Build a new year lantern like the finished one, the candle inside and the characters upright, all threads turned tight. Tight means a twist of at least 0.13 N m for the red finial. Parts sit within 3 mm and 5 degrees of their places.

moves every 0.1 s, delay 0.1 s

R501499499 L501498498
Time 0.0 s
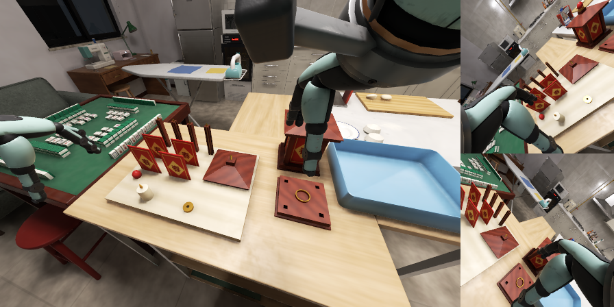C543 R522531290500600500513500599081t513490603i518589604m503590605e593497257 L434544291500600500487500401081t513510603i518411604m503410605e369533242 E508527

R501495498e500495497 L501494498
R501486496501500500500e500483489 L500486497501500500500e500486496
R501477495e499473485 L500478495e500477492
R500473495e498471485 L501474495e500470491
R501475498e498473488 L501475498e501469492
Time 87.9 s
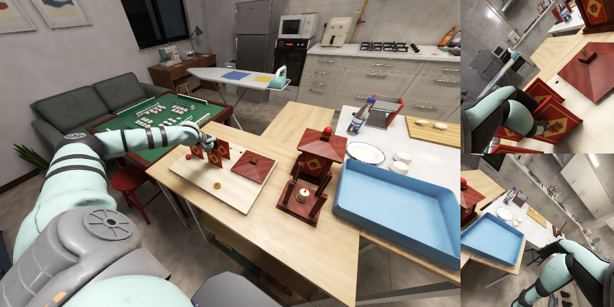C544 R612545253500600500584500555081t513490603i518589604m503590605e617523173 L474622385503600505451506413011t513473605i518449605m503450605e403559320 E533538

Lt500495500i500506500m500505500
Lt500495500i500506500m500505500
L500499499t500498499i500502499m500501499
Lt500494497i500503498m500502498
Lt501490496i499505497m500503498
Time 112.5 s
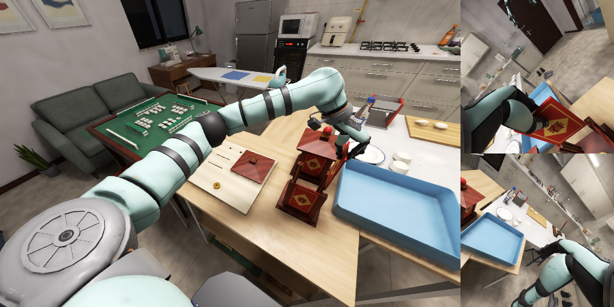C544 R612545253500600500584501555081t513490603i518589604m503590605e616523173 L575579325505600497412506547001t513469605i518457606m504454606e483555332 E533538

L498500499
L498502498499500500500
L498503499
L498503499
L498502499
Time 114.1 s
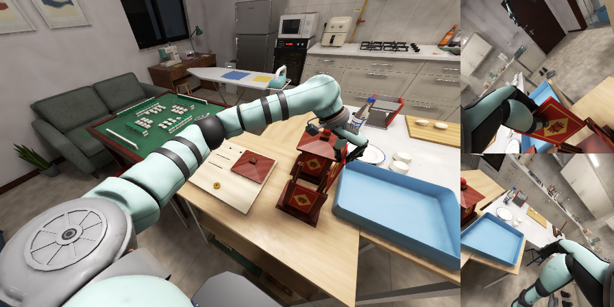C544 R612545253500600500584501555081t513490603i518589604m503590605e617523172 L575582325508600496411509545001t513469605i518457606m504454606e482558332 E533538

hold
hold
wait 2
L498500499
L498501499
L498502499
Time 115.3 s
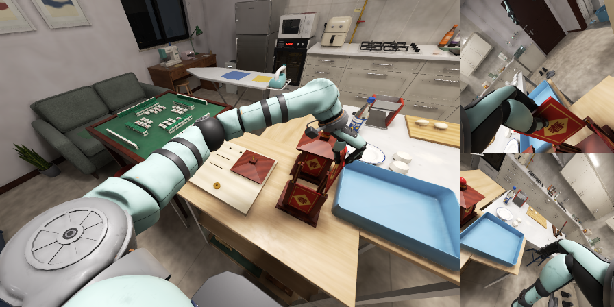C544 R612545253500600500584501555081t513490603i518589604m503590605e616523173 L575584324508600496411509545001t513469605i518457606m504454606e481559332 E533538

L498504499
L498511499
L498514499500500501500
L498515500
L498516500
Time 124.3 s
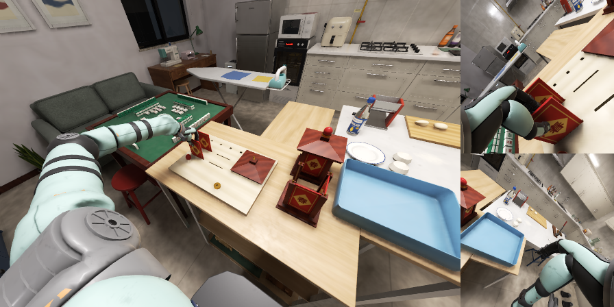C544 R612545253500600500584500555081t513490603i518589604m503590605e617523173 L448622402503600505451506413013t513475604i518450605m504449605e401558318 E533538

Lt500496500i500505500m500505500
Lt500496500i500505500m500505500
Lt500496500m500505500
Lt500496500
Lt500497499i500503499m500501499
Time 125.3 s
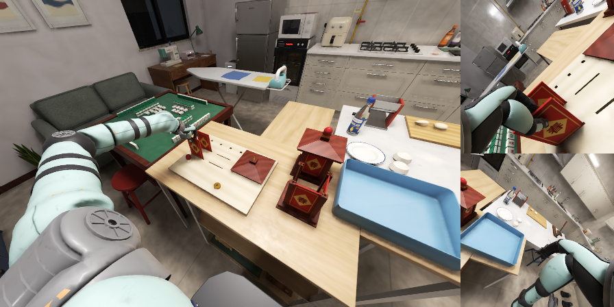C544 R612545253500600500584500555081t513490603i518589604m503590605e617523172 L449617402503600505450506413000t513470604i517458605m503456605e401556318 E533538

L530473481500514500500i500504499m500503499
L538475477500517500500
L542477474500518500500i499503499
L543479474500519499500e506497505
L544480474500519499500
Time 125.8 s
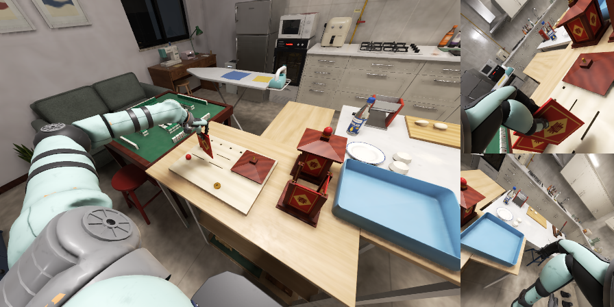C544 R612545253500600500584500555081t513490603i518589604m503590605e617523173 L467604391504600505427506432000t513470605i518458605m503457605e401551318 E533538

L544481473500518500500
L543482473499518500500
L543481473499518499500
L544481473500518499500
L544482474500518500500
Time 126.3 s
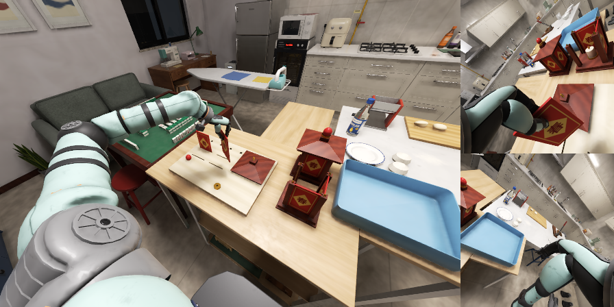C543 R612546253500600500584500555081t513490603i518589604m503590605e617523173 L492595376506600503408506461000t513470605i517458605m503457605e407553324 E533538

L543482474500518500500
L543482473500518499500
L543482473500519499500
L543482473499518500500
L543483473499518500500
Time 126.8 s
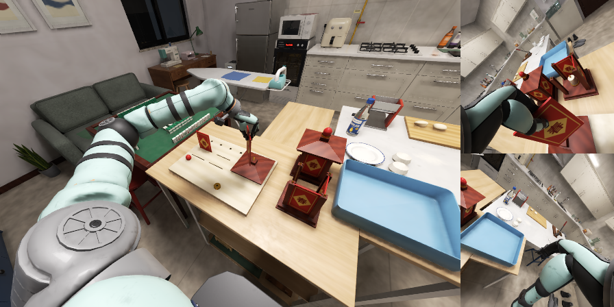C543 R612546253500600500584500555081t513490603i518589604m503590605e617523173 L516586362506600501400506495000t513470605i517458605m503457605e423556332 E533538

L543484474500518499500
L543484474500518499500
L543485473500518500500
L542486473500517500500
L540489474500516499500
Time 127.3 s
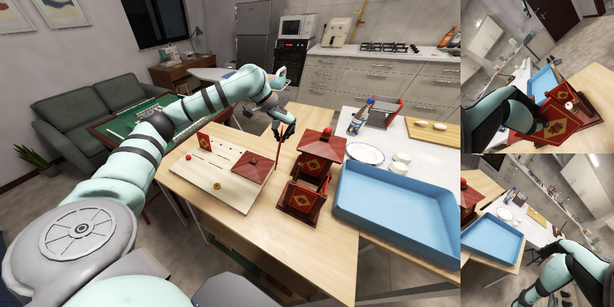C543 R612546253500600500584500555081t513490603i518589604m503590605e617523173 L540578347505600498405506530000t513470605i517458605m503457605e447556338 E533538

L534494479500514499500
L525500484500511499500
L512505491500506499500
L502507497
L498504500
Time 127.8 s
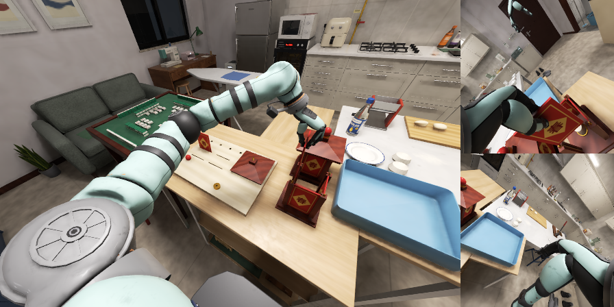C543 R612546253500600500584501555081t513490603i518589604m503590605e616523173 L554578339505600497413506548000t513470605i517458605m503457605e465556337 E533538

hold
hold
hold
hold
hold
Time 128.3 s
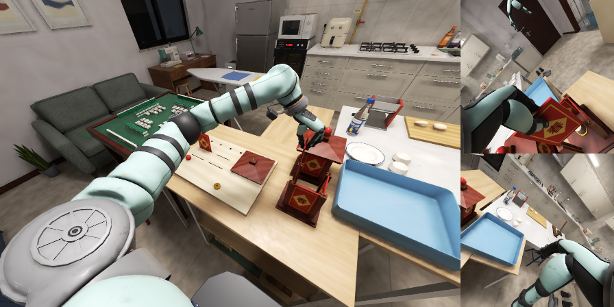C543 R612546253500600500584501555081t513490603i518589604m503590605e617523173 L554579339506600497412507548000t513470605i517458605m503457605e465557337 E533538

hold
L497498500
hold
hold
hold
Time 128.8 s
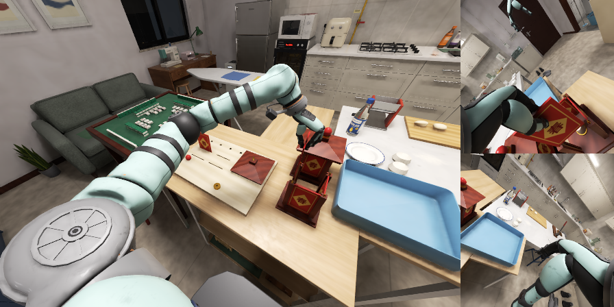C543 R612546253500600500584501555081t513490603i518589604m503590605e617523172 L554579339506600497412507548000t513470605i517458605m503457605e465557337 E533538

L499501498500503501500
L499503497500505502500
L500503497
L499503498t500492497
L498502499
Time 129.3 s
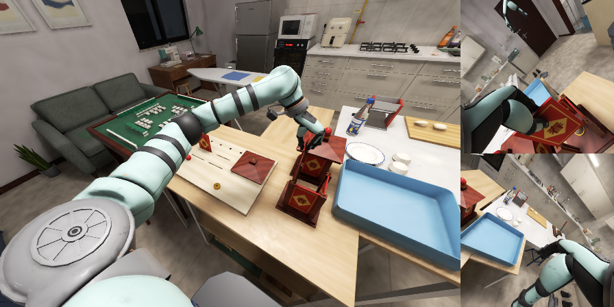C543 R612546253500600500584501555081t513490603i518589604m503590605e617523173 L554581338504600496415505552000t513470605i517458605m503457605e466557337 E533538

L498501500
hold
hold
hold
hold
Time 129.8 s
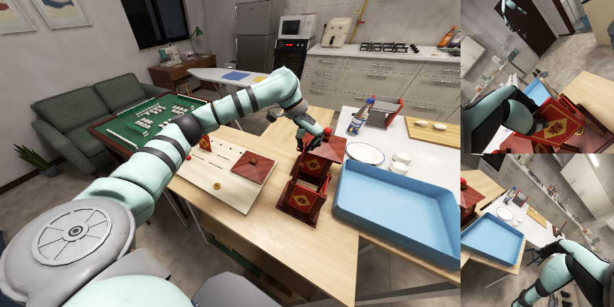C543 R612546253500600500584500555081t513490603i518589604m503590605e617523172 L554582338504600496415505552000t513470604i517458605m503457605e466558337 E533538

L499498499
hold
hold
L499498499500501499500
L500498499500502499500
hold
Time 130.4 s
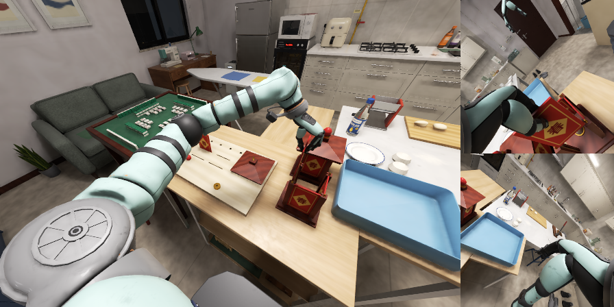C543 R612546253500600500584501555081t513490603i518589604m503590605e617523172 L554582338504600496415506553000t513470604i517458605m503457605e466558337 E533538

hold
hold
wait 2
L499499499
L499500499499500499500
L499501499
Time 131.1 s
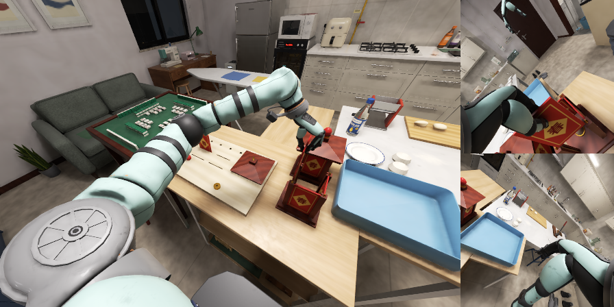C543 R612546253500600500584501555081t513490603i518589604m503590605e617523172 L555582338504600496415506553000t513470604i517458605m503457605e466558337 E533538

L498502499
L498502499
L499502500
L499502500
hold
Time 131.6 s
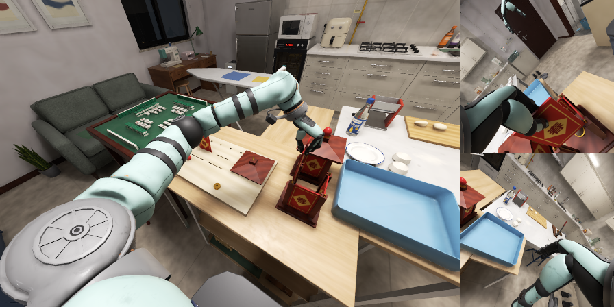C543 R612546253500600500584501555081t513490603i518589604m503590605e617523172 L555584338505600495416507553000t513470604i517458605m503457605e466560337 E533538

hold
hold
L498504499
L498511499
L499514499501499500500
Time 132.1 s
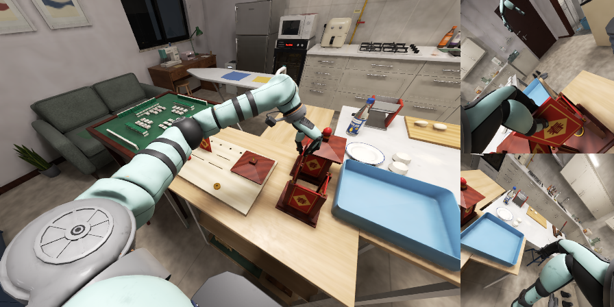C543 R612546253500600500584500555081t513490603i518589604m503590605e617523173 L554586338505600495416507553000t513470604i517458605m503457605e466561337 E533538

L499516499
L499516499500500500500
L498516500
L498516500
L499516499
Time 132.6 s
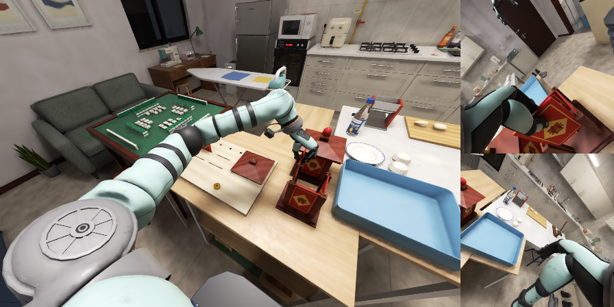C543 R612546253500600500584501555081t513490603i518589604m503590605e617523173 L554596338505600496415506553000t513470604i517458605m503457605e465566336 E533538

L499516499
L499515499
L499514500
L498511500
L498505499
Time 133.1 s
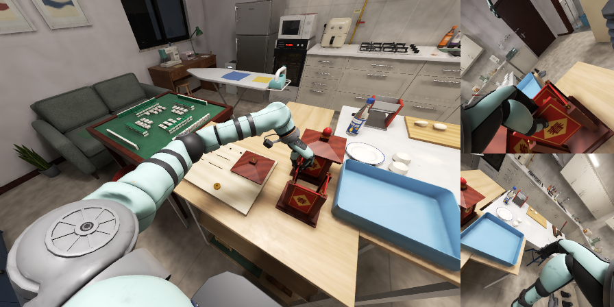C543 R612546253500600500584501555081t513490603i518589604m503590605e617523172 L555605338505600496415506552000t513470604i517458605m503457605e465572334 E533538

hold
hold
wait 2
L499504500
L499509500
L499511499
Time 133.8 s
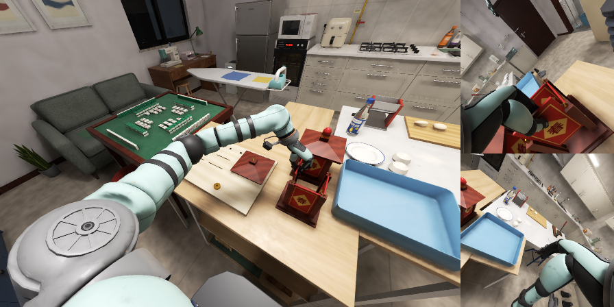C543 R612546253500600500584500555081t513490603i518589604m503590605e617523173 L554607338505600496415506553000t513470604i517458605m503457605e465573334 E533538

L499513499
L499514500
L499513500
L499511499
L499509499
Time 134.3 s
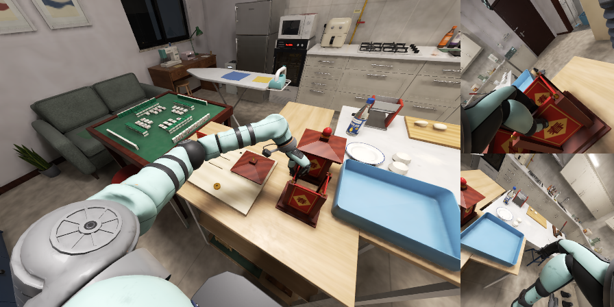C543 R612546253500600500584501555081t513490603i518589604m503590605e617523173 L555615338505600496415506553000t513470604i517458605m503457605e465578332 E533538

L499504499
L498500499
hold
hold
hold
